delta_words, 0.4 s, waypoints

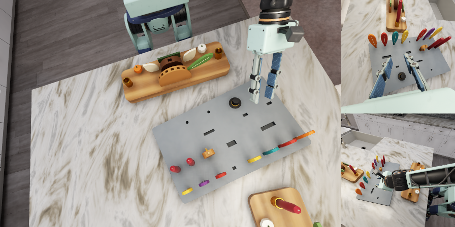R 173 524 221, -2 75 -66, -89 -32 -34, 42. Camera 700, -17 94 31, 98 17 0

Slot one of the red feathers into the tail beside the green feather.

R right 63 down 51 near 100 tipaway 5 ccw 4 tipright 18
